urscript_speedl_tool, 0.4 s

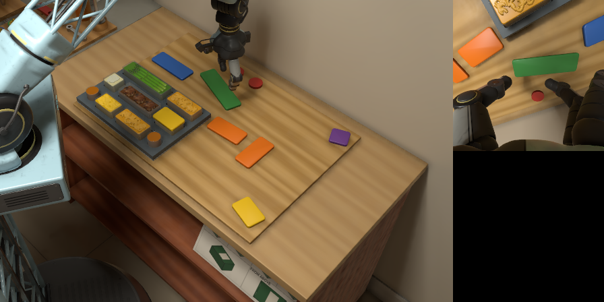R 25 1129 1298, 0 100 1, -32 -1 95, 66, tips 0 -45 171, 30 124 158, 0 44 174, -30 125 157. Base. Camera 1243, 1 75 66, 100 -2 0

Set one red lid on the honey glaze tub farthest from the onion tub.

speedl(in_tool([-0.208, 0.056, 0.024, -0.02, 0.03, -0.92]), a=5)
rq_move(146)
set_thumb([0.000, 0.000, 0.000])
set_index([0.000, 0.000, 0.000])
set_middle([0.000, 0.000, 0.000])
set_ring([0.000, 0.000, 0.000])
set_base([0.000, 0.000, 0.000])
